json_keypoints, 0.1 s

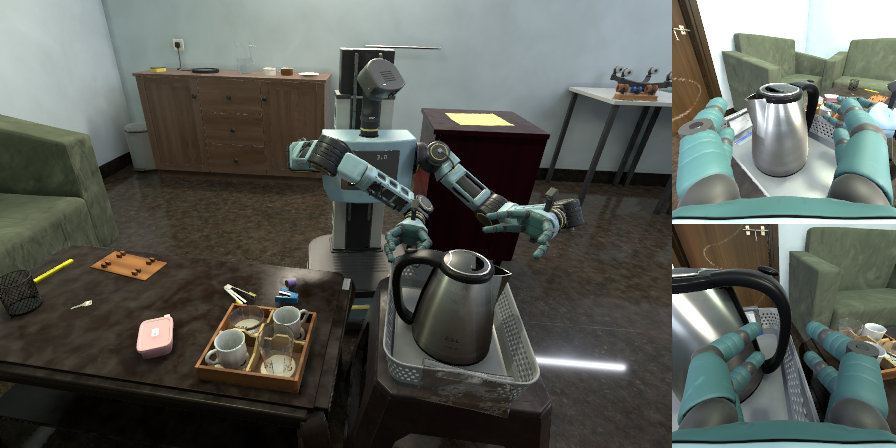R 561 20 631, 92 -39 -10, -39 -92 0, 45, tips 18 -31 131, 19 30 131, -19 31 131, -19 -30 131. L 603 256 707, 46 -89 0, -89 -46 0, 112, tips 19 66 131, 19 -66 131, -19 -66 131, -19 66 131. Base. Camera 1295 -216 1117, -88 8 -47, 8 100 2
{"right": {"points": [451.2, 66.9, 643.1, 573.8, 50.1, 630.8, 548.3, -9.8, 630.9], "thumb": [18.3, -30.9, 131.4], "index": [18.6, 30.4, 131.3], "middle": [-18.6, 30.7, 131.2], "ring": [-18.6, -30.5, 131.4]}, "left": {"points": [548.2, 363.1, 706.6, 544.6, 226.3, 706.8, 661.7, 286.6, 706.9], "thumb": [18.6, 66.1, 131.0], "index": [18.6, -66.1, 131.0], "middle": [-18.6, -66.1, 131.0], "ring": [-18.6, 66.1, 131.0]}, "base": [0.0, 0.0, 0.000]}

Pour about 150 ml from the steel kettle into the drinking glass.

{"right": {"points": [451.5, 65.7, 642.3, 574.2, 49.2, 630.0, 548.5, -11.2, 630.1], "thumb": [18.3, -31.1, 131.4], "index": [18.6, 30.8, 131.4], "middle": [-18.6, 30.6, 131.3], "ring": [-18.6, -30.8, 131.4]}, "left": {"points": [547.4, 362.5, 707.1, 543.8, 225.7, 707.4, 660.9, 286.0, 707.4]}, "base": [-0.1, -0.1, -0.001]}
